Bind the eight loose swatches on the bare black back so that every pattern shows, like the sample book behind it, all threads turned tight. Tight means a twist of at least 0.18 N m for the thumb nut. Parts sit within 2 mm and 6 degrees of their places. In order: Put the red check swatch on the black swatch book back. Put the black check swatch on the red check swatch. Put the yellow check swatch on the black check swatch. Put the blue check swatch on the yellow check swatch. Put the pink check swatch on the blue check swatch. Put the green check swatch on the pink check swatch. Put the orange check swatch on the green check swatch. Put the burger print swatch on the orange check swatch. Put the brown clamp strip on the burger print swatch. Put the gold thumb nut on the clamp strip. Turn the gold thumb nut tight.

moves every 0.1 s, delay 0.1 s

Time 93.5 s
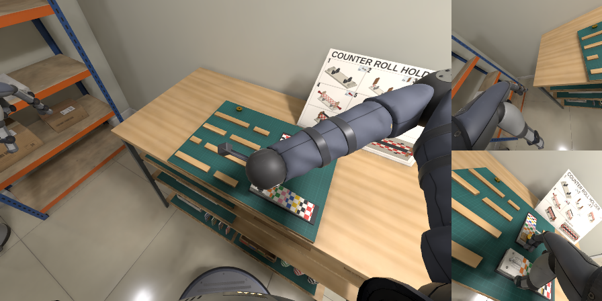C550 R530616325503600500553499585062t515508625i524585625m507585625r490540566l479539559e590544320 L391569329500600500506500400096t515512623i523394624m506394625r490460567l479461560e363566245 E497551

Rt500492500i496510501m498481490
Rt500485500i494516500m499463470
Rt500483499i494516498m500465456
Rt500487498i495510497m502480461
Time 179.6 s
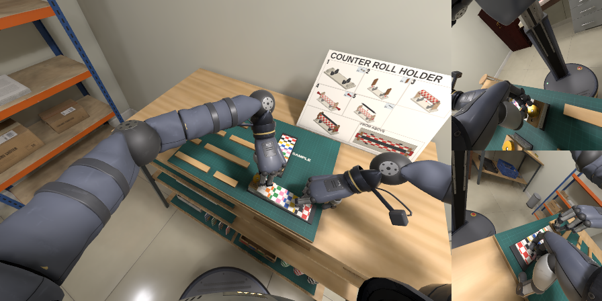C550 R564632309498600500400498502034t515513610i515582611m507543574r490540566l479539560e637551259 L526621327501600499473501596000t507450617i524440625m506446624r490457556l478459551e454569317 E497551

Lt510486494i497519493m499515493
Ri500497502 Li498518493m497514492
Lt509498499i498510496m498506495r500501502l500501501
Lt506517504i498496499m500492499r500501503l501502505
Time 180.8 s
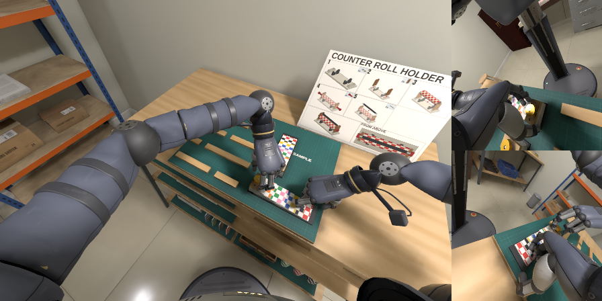C550 R564632309498600500400498502033t515513610i515580610m507543574r490540566l479539560e638551258 L526621327501600499473501596047t517489624i524427625m506427626r490459564l479461559e454569317 E497551

hold
hold
hold
Ri500498501
L502500500
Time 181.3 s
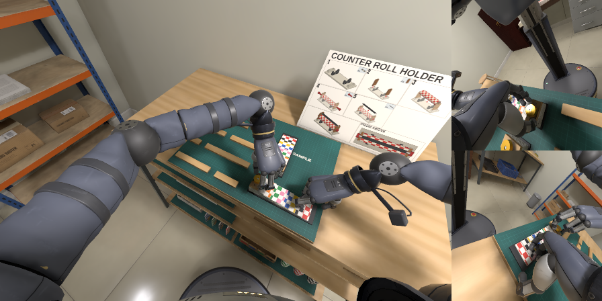C550 R564632309498600500400498502034t515513610i515580610m507543574r490540566l479539560e638551258 L526621327500600499473501596036t515479624i524428625m506428625r490459566l479461560e454569317 E497551

hold
hold
Ri500497502 L500500500501500501500
L498499502
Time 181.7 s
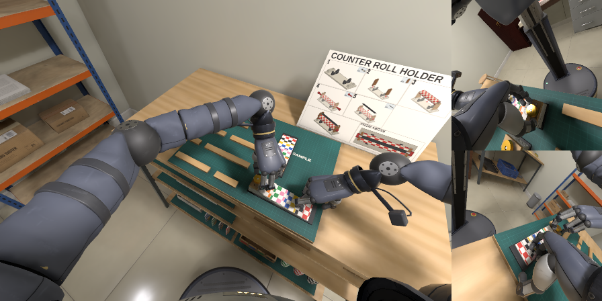C550 R564632309498600500400498502034t515513610i515581610m507543574r490540566l479539560e638551258 L526621327500600499473501596036t515479624i524428625m506428625r490459566l479461560e454569317 E497551

L496499504500497500500
L496500503500482500500
L498500501500466500500
L499500500500457500500e456506499
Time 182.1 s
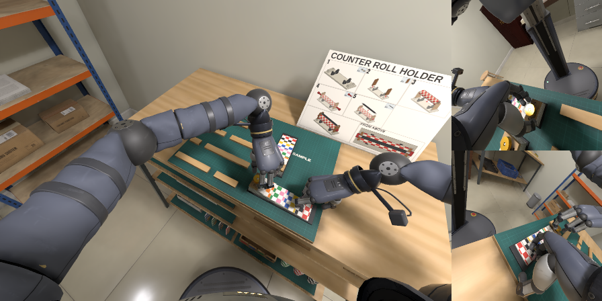C550 R564632309498600500400498502034t515513610i515581610m507543574r490540566l479539560e637551258 L525621328500600500463500593036t515479624i524428625m506428625r490459566l479461560e450570317 E497551

L500500500500456500500
L501500500500456500500
L501501500500456499500e464497496
L501501500500456499500
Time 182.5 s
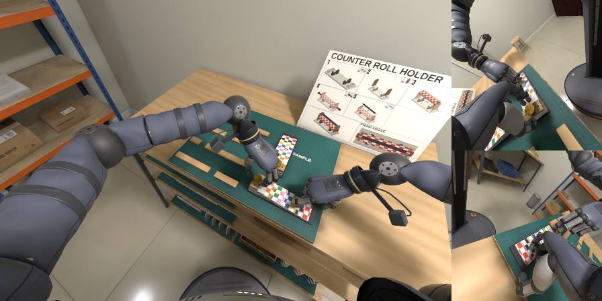C550 R564632309498600500400498502034t515513610i515580610m507543574r490540566l479539560e638551258 L525621328499600501415499553036t515479624i524428625m506428625r490459566l479461560e433572316 E497551

L501500500499459499500
Ri500498502 L501500499499473499500
L501502500500489500500
hold
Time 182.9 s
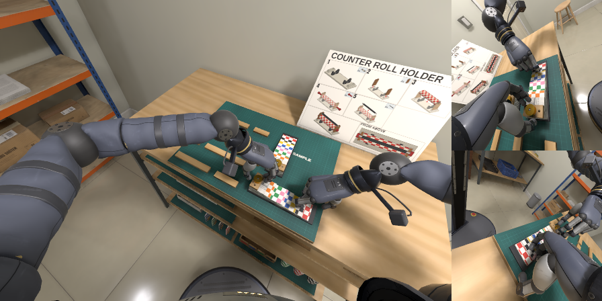C550 R564632309498600500400498502034t515513610i515580610m507543574r490540566l479539560e638551258 L524620328500600500400500502036t515479624i524428625m506428625r490459566l479461560e423569315 E497551

hold
Lt500498500i500503500m500503500
Lt500496500i500504500m500504500
Li500505500m500504500
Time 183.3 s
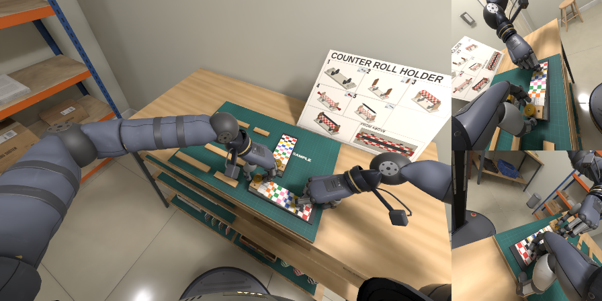C550 R564632309498600500400498502034t515513610i515580610m507543574r490540566l479539560e638551258 L524621328500600500400500500034t515478624i524429625m506429625r490459566l479461560e423569315 E497551

Lt500496500i500505500m500504500
Lt500496500i500504500m500504500
Lt500496500i500505500m500504500
Lt500496500i500499500m500504500
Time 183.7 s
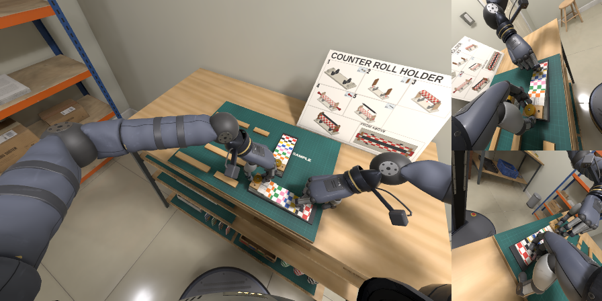C550 R564632309498600500400498502034t515513610i515580610m507543574r490540566l479539560e638551258 L524621328500600500400500500024t515474624i524434625m506434625r490459566l479461560e423569315 E497551

Lt500496500i500499500m500505500
Lt500496499i499504499m500501499
Lt501485496i499510498m500506497r500500498l500500498
Ri500498501 Lt502478492i498513496m500510495r500500497l501500497
L501500500500506500500
L501500500499512500500t503479492i498513496m499510496r500500497l501499497
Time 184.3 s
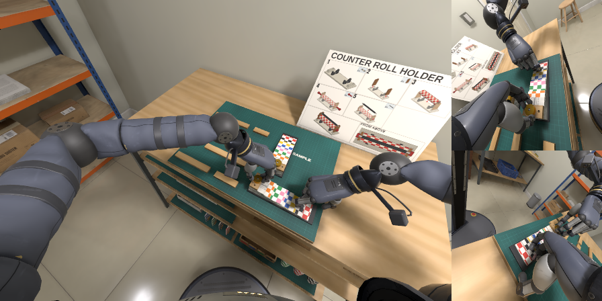C550 R564632309498600500400498502034t515513610i515580610m507543574r490540566l479539560e638551258 L524621328500600500400500500019t515470624i524435625m506437625r490459564l479461558e423569315 E497551

L501500500499516500500t503479493r500500497
L501500500500516500500l500500498
L501500500500516500500t501478492i498515495r500500497l500500498
Ri500498502 L500500499500516500500t500475490i498516495m501510496l500500498
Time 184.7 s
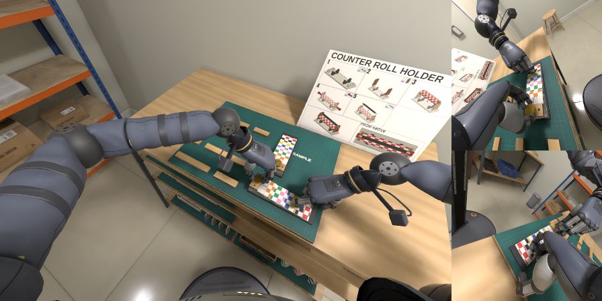C550 R564632309498600500400498502034t515513610i515580610m507543574r490540566l479539560e638551258 L525621328500600500402500520018t517469624i523435625m505439624r490459561l479460555e425570315 E497551

L500500499500517500500t500472488i498518494m501510495r500499497l500499498
L500500499500517500500t499470488i498519494l500499498e513499503
L501500499500517501500i498520493m500510495l500499498
L501500499500517501500t496471488r499499498
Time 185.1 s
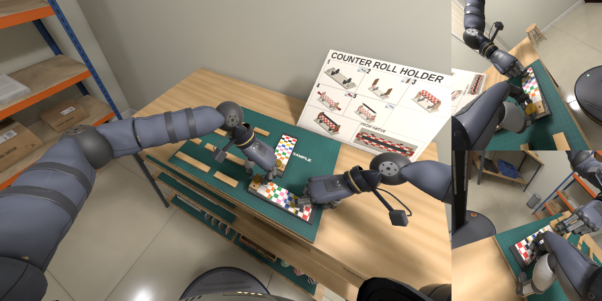C550 R564632308498600500400498502034t515513610i515581610m507543574r490540566l479539560e638551258 L525621328501600500409501542017t520469624i523434626m506440624r490459558l479459553e429571316 E497551

L500500499500517500500
L500500499500517500500t493471488m500508496l500499499
Ri500498502 L500500499500516501500
Ri500497502 L500500500500516501500t504474489i496524492m500505499r500499500
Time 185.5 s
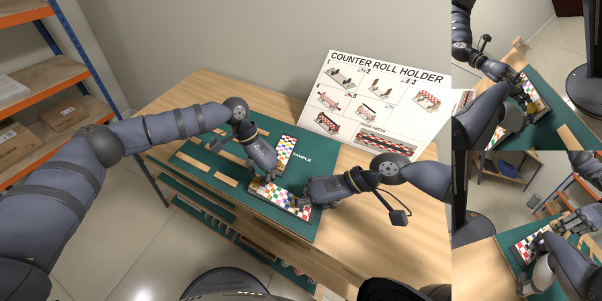C550 R564632308498600500400498502034t515513610i515581610m507543574r490540566l479539560e638551258 L525621328501600500422500563010t513465623i524434626m506445622r490458556l478459551e435571317 E497551

L498500501500517501500t510480491i497521493m499507498
L497501502500517501500r500499500
L496502503500516501500i497519493m499510495
Ri501495502 L495502503500516501500t508483492i497520493m500510495
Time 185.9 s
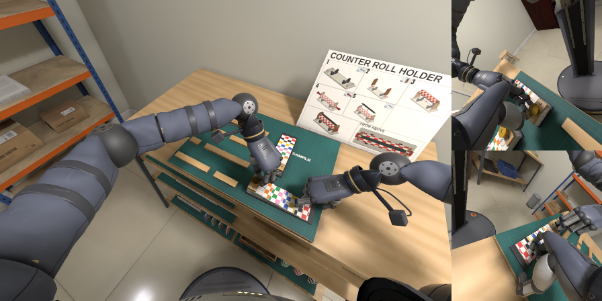C550 R564632309498600500400498502035t515513610i515582611m507543574r490540566l479539560e637551259 L525621328501600500439501579000t510454619i524437626m505445623r490457556l478458551e442571318 E497551

L495502503500516502500m500511495e515494501
Ri501494502 L495503503500516502500e515493501
L494503504500516502500i496521492
Ri501493501 L492503505501516502500t505485493m500512495
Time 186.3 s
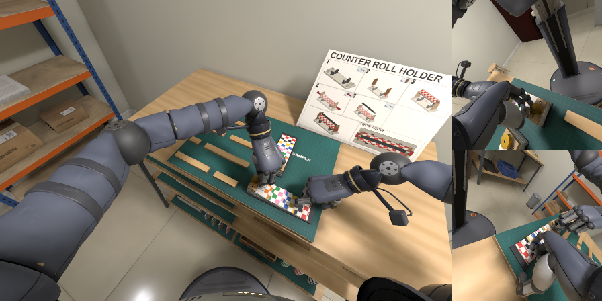C550 R564631309498600500400498502035t515513610i515583611m507543574r490540566l479539560e637551259 L526620327501600499459501591000t513451618i525439626m505445623r490457556l478458551e449569318 E497551

L491503506501510502500i496520493
L493502505501504501500
Ri500499500 Lt502487494i497514495m499511495
Lt502487493i496515494
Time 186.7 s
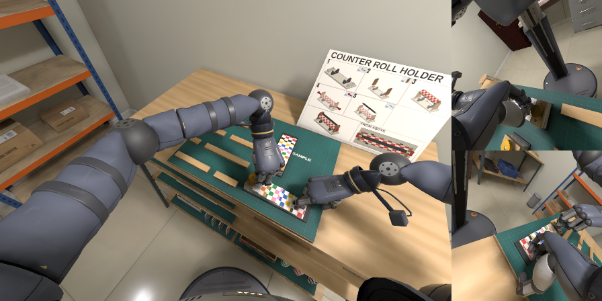C550 R564632309499600500400499502032t515513610i516577611m507543574r490540566l479539560e637551258 L525621327501600499474501596000t517448618i524446625m506448623r490457556l478458551e453569318 E497551

Ri500501500 Lt502486493
L497500504i496516493m500508495
L498500503m501508496
Ri500501501 Lt500511505i500501499m502494503r500503510l501503509
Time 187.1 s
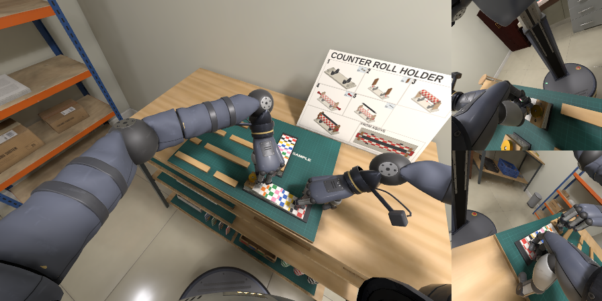C550 R564632309499600500400499502033t515513610i516578610m507543574r490540566l479539560e637551259 L525620327501600500474501597000t516446618i524445625m504452622r490457556l478458551e453568318 E497551

Lt500503502i497506498m501497502r500503508l501503507
R499500501500500500500i499501502 L499500501500500500500t500491496i496513495m499501499r500501504l501501504
L500500500t501486491i496517493m499505497r500500497l501499498
Ri499502502 Li496516493r500500497
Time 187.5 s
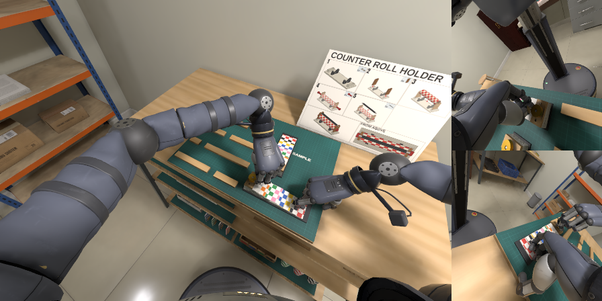C550 R564632308499600500400499502033t515513610i516578610m507543574r490540566l479539560e637551258 L525620327501600500474501597000t517446619i525443626m505454621r490460563l479461557e453568317 E497551

Ri499503501 Lt501487491r500500497l500500498
R500501500 Li495514494r500499497l500500498
Ri499503501 Lt501490493i497513495m500503499l500500498
R500500500i499504501 L499499501t500497497i498509497m501499501r500499497l500499498
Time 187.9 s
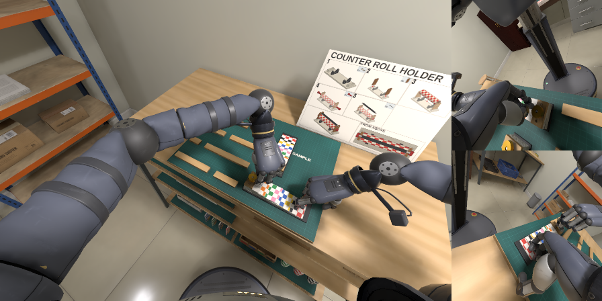C550 R564632309499600500400499502033t515513610i515579611m507543574r490540566l479539560e637551258 L525620327501600500474501597000t516444617i525446625m504456619r490459559l479460554e453568317 E497551

R500499500 L499496501t499506501i498504499m501495503l500499498
R500497500 L499492501500499500500t499515506i499498502m502491505r500499497l500499498
R499494500 L499489501500498500500t497516506i501497502m500491505r500499499
R497494501i500499499 L497490501500492500500t497516506i501497502m501490505
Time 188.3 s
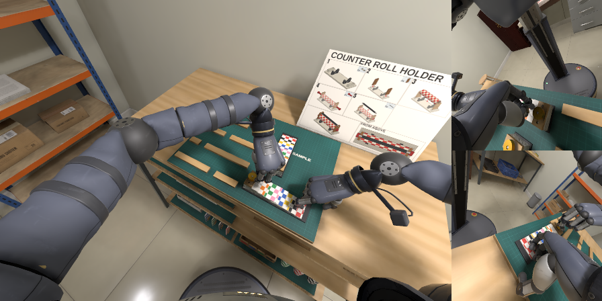C550 R564631308499600500400499502035t515513610i515583612m507543574r490540566l479539560e637551258 L525619327501600500474501596000t516444615i525447625m505456620r490458556l478459552e453568317 E497551

R495496502500500499500i501498499 L495494501500484500500t496517505i501495501m500489505r500501502l501502502
R493498503 L493499502500477500500t496526506i501489502m500480506r500502506l501502505
R491500503500500499500 L492500503500474500500t496523504i500490501l501502508e468502500
R492501502 L492500502500474500500t498515502i500490500m500488501e470500500
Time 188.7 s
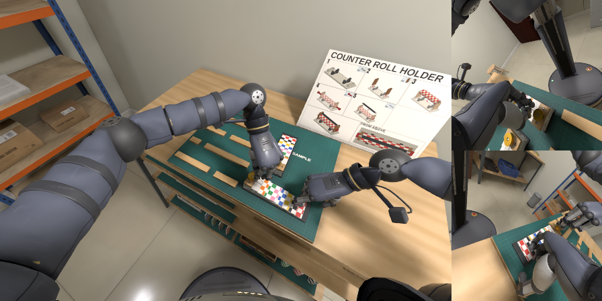C550 R563630309500600500400500502034t515513610i515581611m507543574r490540566l479539560e637551259 L523616328501600500454500589000t515459620i526443627m505446624r490459558l479460553e445568318 E497551

R495502501 L493500501500476500500t500510501i500486501m501492500r500500502
L495501501500482500500i499495498m501494500r500500502
L497501501500490500500t501507501i499492498m501493500r500500502
R500500500 Lt501504501i499497498r500500502
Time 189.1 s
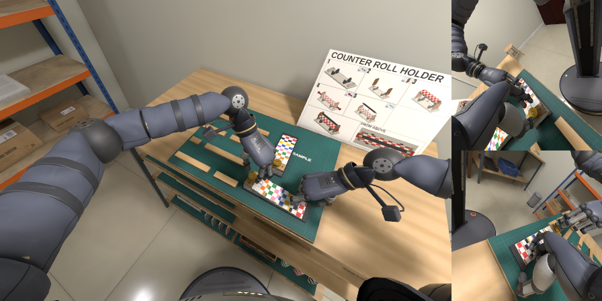C550 R561630310500600500400500502034t515513610i516581611m507543574r490540566l479539560e637551262 L521616329500600500427500568029t513476622i526430628m506432626r490460563l479461559e433568317 E497551

L500501500500499500500t501502501r500500502
hold
Lt501499501i499500499
hold
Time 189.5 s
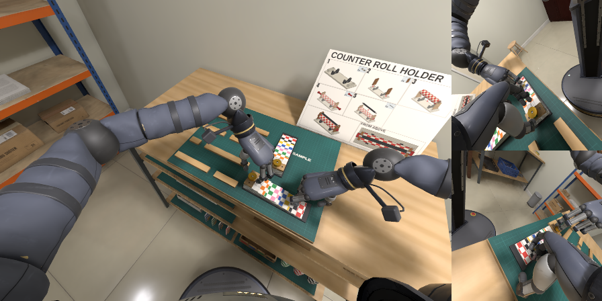C550 R561630310500600500400500502034t515513610i516581611m507543574r490540566l479539560e637551262 L520616329500600500425500566036t514479624i524428626m506427625r490460565l479461559e432569317 E497551

hold
hold
hold
L499500500
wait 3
R499500500 L499502500
R499501501 L499504500
R498502501 L500506501
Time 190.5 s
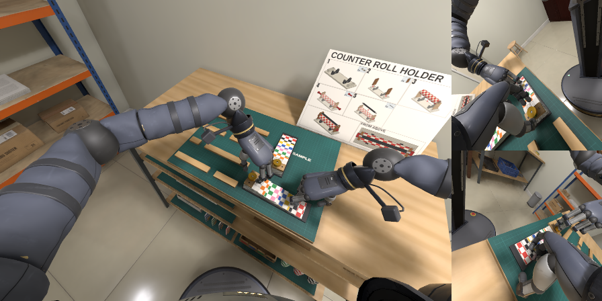C550 R560630310500600500400500502034t515513610i516581611m507543574r490540566l479539560e636551262 L520617329500600500425500566036t515479624i524427625m506427625r490460565l479461559e432569317 E497551

R498503501 L501507501
R499504500 L501507501
R500505500 L500506501
R500505500 L500504500
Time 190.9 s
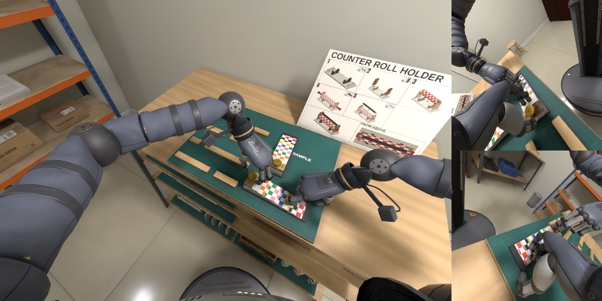C550 R560631310500600500400500502034t515513610i516581610m507543574r490540566l479539560e636551263 L520620330500600500425500566036t515479624i524427625m506427625r490460565l479461559e432570317 E497551

R501506500i499500501 L500503500
hold
hold
Lt500497500i500504500m500505500
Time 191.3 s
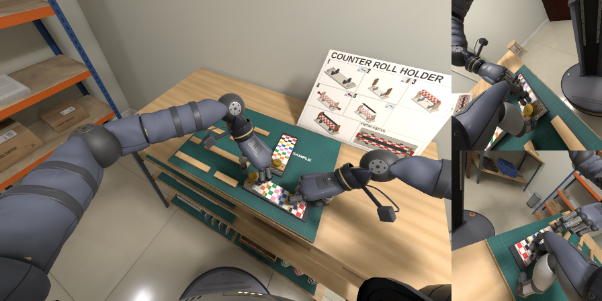C550 R560632311499600500400499502033t515513610i515580609m507543574r490540566l479539560e636551264 L520621330500600500425500566036t515479624i524427625m506427625r490460565l479461559e433571317 E497551

Lt500496500i500505500
Ri499501503 Lt500496500i500505500m500505500
Ri499502503 Lt500496500i500505500m500505500
Lt500497500i500505500m500505500
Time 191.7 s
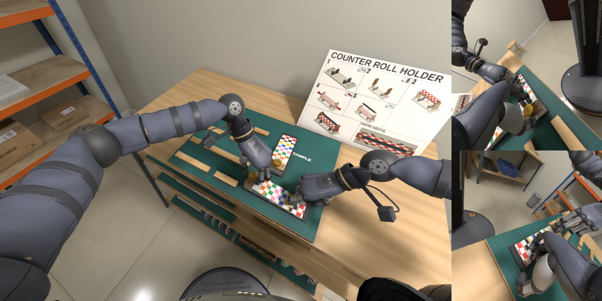C550 R560632311499600500400499502033t515513610i515579609m507543574r490540566l479539560e636551264 L520621330500600500425500566027t515475624i524432625m506432626r490460565l479461559e433571317 E497551

Ri499502503 Lt500497500i500505500m500501500
Ri499502503 Lt500496500i500506500
Lt500496500i500500499m500499499
Lt500495499i499504499m500505498
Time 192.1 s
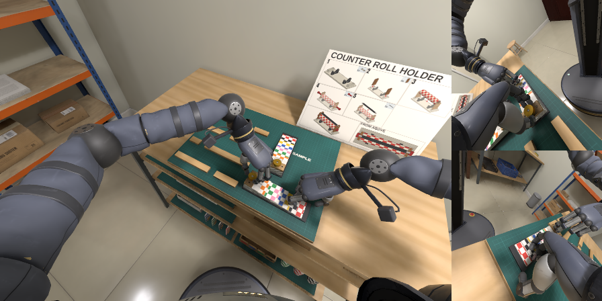C550 R559632311499600500400499502033t515513610i515580610m507543574r490540566l479539560e636551264 L520621330500600500425500566022t515472624i524436626m506433626r490460565l479461559e433571317 E497551

Ri499503503 Lt502484495i498510497m500511496r500499498l500499498
Lt503473490i497517495m499517494r500500497l500500497
Lt503474490
L500500501499501500500t502480493i498512496m499512496r500500497l501500497
Ri499504503 L500500502499503500500t502477491i498513495m500513494r500500497
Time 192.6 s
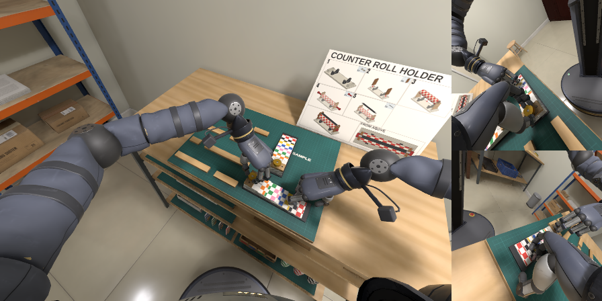C550 R559631311499600500400499502033t515513610i515580610m507543574r490540566l479539560e636551264 L520621330500600500425500566018t515470624i524438626m506436625r490460563l479461557e433571317 E497551

L500500502500506500500t502474490i498514495m500514494l501499498
L500500501500508500500t503471488i497516494m500516493r500500497l500500498
L500500501500508500500l500500498
L500500501500508501500t501478492i498513495m500512495r500499497l500500498
